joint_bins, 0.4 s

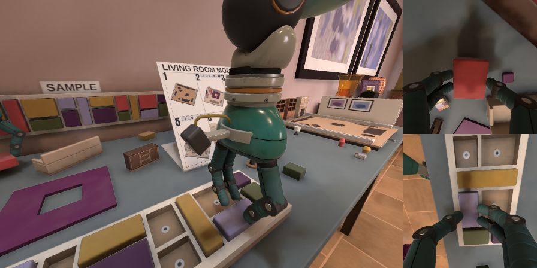R joints 116 53 -104 127 88 -62 73, 353 -95 58, 1 -1 -100, 92 39 0, 23, tips 0 -20 146, 12 20 147, -12 20 147. L joints 94 69 -93 57 -73 72 -30, 588 455 51, 1 0 -100, 81 -58 1, 52, tips 0 35 145, 12 -34 147, -12 -34 146. Torso joints 444. Base. Camera 197 -14 225, 93 -14 -33, -15 -99 0

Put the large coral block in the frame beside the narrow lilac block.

125 126 127 127 124 129 129 19 128 133 126 128 125 127 128 124 127 137 132 130 129 127 141 128 76 128 128 128 128 128 128 128 128 128 128 128 128 128
